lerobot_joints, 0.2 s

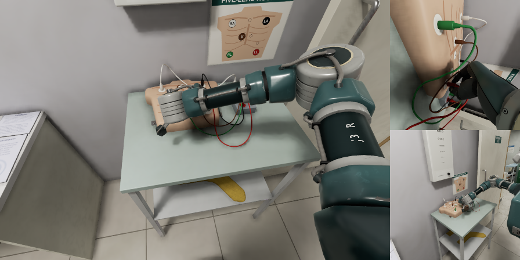R joints 95 27 -113 102 35 -95 54, 602 -141 76, 15 -76 -63, 98 20 0, 0, tips 15 38 124, 16 58 126, 7 44 68, -10 40 60, -21 40 55. Torso joints 609. Base. Head -10 50. Camera 130 -16 526, 63 -11 -77, -17 -99 0
{"j1.pos": 94.6, "j2.pos": 26.9, "j3.pos": -112.8, "j4.pos": 102.4, "j5.pos": 34.6, "j6.pos": -95.0, "j7.pos": 53.8, "grip.pos": 0, "thumb_x.pos": 15.3, "thumb_y.pos": 37.5, "thumb_z.pos": 124.1, "index_x.pos": 16.1, "index_y.pos": 58.4, "index_z.pos": 125.6, "middle_x.pos": 6.6, "middle_y.pos": 43.9, "middle_z.pos": 68.3, "ring_x.pos": -9.8, "ring_y.pos": 40.2, "ring_z.pos": 60.3, "little_x.pos": -21.2, "little_y.pos": 39.6, "little_z.pos": 54.6, "t1.pos": 609.3, "forward.pos": 0.0, "left.pos": 0.0, "turn_left.pos": 0.0, "pan.pos": -9.9, "tilt.pos": 50.0}

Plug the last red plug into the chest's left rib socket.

{"j1.pos": 94.6, "j2.pos": 26.9, "j3.pos": -112.8, "j4.pos": 102.4, "j5.pos": 34.6, "j6.pos": -95.0, "j7.pos": 53.7, "grip.pos": 0, "thumb_x.pos": 19.2, "thumb_y.pos": 70.7, "thumb_z.pos": 106.9, "index_x.pos": 22.5, "index_y.pos": 23.7, "index_z.pos": 106.8, "middle_x.pos": 6.6, "middle_y.pos": 44.0, "middle_z.pos": 64.9, "ring_x.pos": -9.7, "ring_y.pos": 41.3, "ring_z.pos": 56.8, "little_x.pos": -21.2, "little_y.pos": 40.7, "little_z.pos": 52.3, "t1.pos": 609.3, "forward.pos": -0.1, "left.pos": 0.0, "turn_left.pos": 0.0, "pan.pos": -9.9, "tilt.pos": 50.0}
